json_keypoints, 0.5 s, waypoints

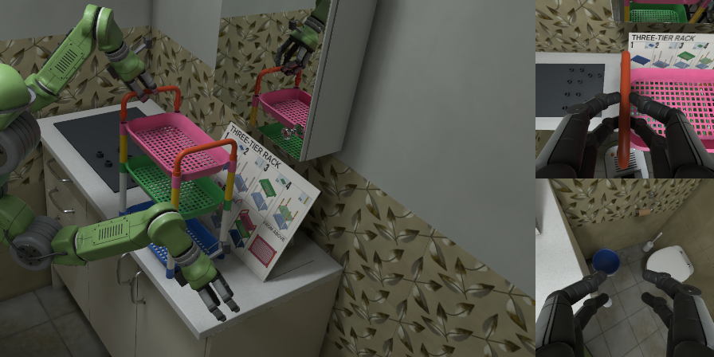R 344 -617 140, 33 -52 -79, -59 -77 26, 49, tips 19 -32 146, 18 33 147, -18 32 147, -18 -33 147. L 553 -100 408, 54 -12 -84, -23 -97 -1, 7, tips 19 11 145, 18 -11 145, -18 -4 145, -18 4 145. Base. Camera -459 -1211 1142, 70 47 -54, 62 -77 14
{"right": {"points": [304.8, -554.6, 234.7, 364.0, -590.6, 130.9, 323.8, -643.2, 148.9], "thumb": [18.6, -32.0, 146.1], "index": [18.4, 32.6, 146.6], "middle": [-18.4, 32.4, 146.6], "ring": [-18.4, -32.7, 146.5]}, "left": {"points": [488.2, -85.6, 507.9, 549.5, -112.7, 407.4, 555.7, -86.6, 407.7], "thumb": [18.8, 11.4, 145.0], "index": [18.4, -11.4, 145.3], "middle": [-18.4, -4.2, 144.6], "ring": [-18.4, 4.2, 145.2]}, "base": [0.0, 0.0, 0.000]}

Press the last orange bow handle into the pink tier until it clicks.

{"right": {"points": [304.7, -554.5, 234.7, 364.1, -590.4, 130.9, 323.6, -643.3, 149.0], "thumb": [18.6, -32.2, 146.1], "index": [18.4, 32.5, 146.7], "middle": [-18.4, 32.3, 146.6], "ring": [-18.4, -32.5, 146.5]}, "left": {"points": [490.9, -85.6, 498.6, 553.0, -109.5, 398.2, 557.6, -90.0, 398.5], "thumb": [18.7, -27.7, 116.0], "index": [18.4, 41.5, 93.3], "middle": [-18.4, 44.8, 93.6], "ring": [-18.4, -45.8, 92.2]}, "base": [-0.3, 0.0, 0.000]}
